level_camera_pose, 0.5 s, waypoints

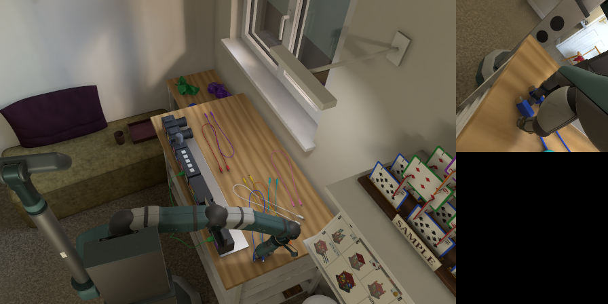R 221 1554 733, 3 99 12, -96 6 -26, 13, tips 15 27 124, 15 67 126, 6 43 74. Base. Camera 2351, 3 75 66, 100 -4 0
R555888433503599512404506474013t500500500i500500500m500500500 B500500500

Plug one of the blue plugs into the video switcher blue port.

R555888433503599512404506474001t500508500i501489500
